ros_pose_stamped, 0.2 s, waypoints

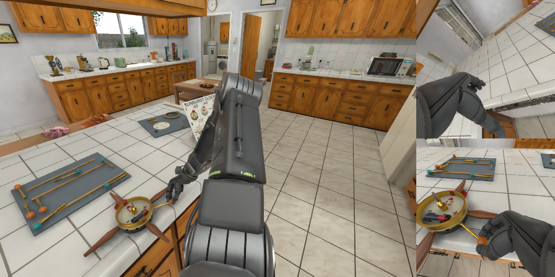R 311 -509 31, 11 60 -79, 78 -54 -31, 14, tips 12 24 104, 20 50 105, 5 52 105, -8 33 50, -17 32 46. L 471 199 343, 0 0 -100, -100 0 0, 81, tips 13 10 103, 18 -89 104, 3 -90 105, -11 -90 102, -24 -88 86. Base. Head -77 30. Camera 72 -90 572, 19 -84 -50, -98 -22 0
right_pose: {position: {x: 0.3113, y: -0.5087, z: 0.0307}, orientation: {x: -0.858, y: -0.397, z: -0.188, w: 0.266}}
right_gripper: {position: 0.0145}
right_thumb: {thumb_x: 0.0125, thumb_y: 0.0239, thumb_z: 0.1038}
right_index: {index_x: 0.0202, index_y: 0.0499, index_z: 0.1049}
right_middle: {middle_x: 0.0048, middle_y: 0.0521, middle_z: 0.1054}
right_ring: {ring_x: -0.0080, ring_y: 0.0335, ring_z: 0.0496}
right_little: {little_x: -0.0171, little_y: 0.0319, little_z: 0.0455}
left_pose: {position: {x: 0.4715, y: 0.1993, z: 0.3431}, orientation: {x: 0.708, y: -0.707, z: -0.001, w: 0.001}}
left_gripper: {position: 0.0806}
left_thumb: {thumb_x: 0.0127, thumb_y: 0.0104, thumb_z: 0.1033}
left_index: {index_x: 0.0177, index_y: -0.0890, index_z: 0.1043}
left_middle: {middle_x: 0.0033, middle_y: -0.0895, middle_z: 0.1052}
left_ring: {ring_x: -0.0105, ring_y: -0.0901, ring_z: 0.1021}
left_little: {little_x: -0.0236, little_y: -0.0879, little_z: 0.0857}
base: {forward: 0.0000, left: 0.0000, turn_left: 0.000}
head: {pan: -1.347, tilt: 0.522}

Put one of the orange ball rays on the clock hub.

right_pose: {position: {x: 0.3157, y: -0.5059, z: 0.0316}, orientation: {x: -0.858, y: -0.397, z: -0.188, w: 0.265}}
right_gripper: {position: 0.0003}
right_thumb: {thumb_x: 0.0141, thumb_y: 0.0368, thumb_z: 0.1005}
right_index: {index_x: 0.0191, index_y: 0.0448, index_z: 0.1032}
right_middle: {middle_x: 0.0053, middle_y: 0.0454, middle_z: 0.1030}
right_ring: {ring_x: -0.0082, ring_y: 0.0337, ring_z: 0.0498}
right_little: {little_x: -0.0166, little_y: 0.0318, little_z: 0.0455}
head: {pan: -1.346, tilt: 0.522}
